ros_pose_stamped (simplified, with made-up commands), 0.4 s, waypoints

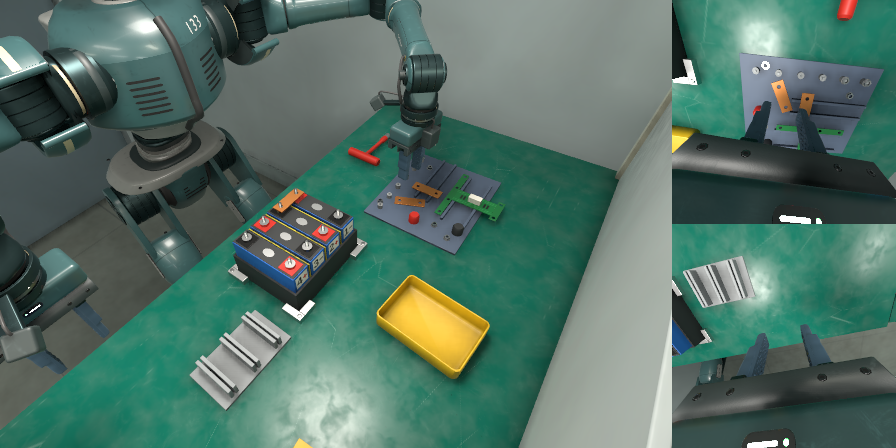R 400 -372 992, 0 0 -100, 8 -100 0, 46. L 475 262 899, -1 -1 -100, 4 100 -1, 36. Base. Camera 791 -312 1425, -47 49 -73, 76 65 -4
right_pose: {position: {x: 0.4000, y: -0.3715, z: 0.9919}, orientation: {x: 0.999, y: 0.042, z: 0.001, w: 0.002}}
right_gripper: {position: 0.0459}
left_pose: {position: {x: 0.4748, y: 0.2624, z: 0.8990}, orientation: {x: -0.022, y: -1.000, z: 0.004, w: 0.007}}
left_gripper: {position: 0.0362}
base: {forward: 0.0000, left: 0.0000, turn_left: 0.000}

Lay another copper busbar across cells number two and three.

right_pose: {position: {x: 0.4001, y: -0.3717, z: 0.9915}, orientation: {x: 0.999, y: 0.042, z: 0.000, w: 0.002}}
left_pose: {position: {x: 0.5000, y: 0.3110, z: 0.8608}, orientation: {x: 0.043, y: -0.999, z: 0.001, w: 0.004}}
